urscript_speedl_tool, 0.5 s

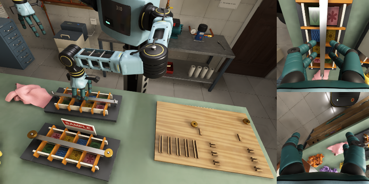R -542 404 774, 0 100 0, 80 0 -60, 112, tips 19 -66 131, 19 66 131, -19 66 131, -19 -66 131. L -224 551 455, 0 100 1, -10 1 -99, 32, tips 19 24 131, 19 -24 131, -19 -24 131, -19 24 131. Base. Camera 1500, 6 75 66, 100 -7 0

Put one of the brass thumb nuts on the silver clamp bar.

speedl(in_tool([0.000, 0.001, 0.000, 0.00, 0.00, 0.00]), a=5) # right
rq_move(0) # right
set_thumb([0.000, 0.000, 0.000]) # right
set_index([0.000, 0.000, 0.000]) # right
set_middle([0.000, 0.000, 0.000]) # right
set_ring([0.000, 0.000, 0.000]) # right
speedl(in_tool([0.264, 0.022, -0.032, 0.00, 0.00, 0.02]), a=5) # left
rq_move(181) # left
set_thumb([0.000, 0.000, 0.000]) # left
set_index([0.000, 0.000, 0.000]) # left
set_middle([0.000, 0.000, 0.000]) # left
set_ring([0.000, 0.000, 0.000]) # left
set_base([0.000, 0.000, 0.000])
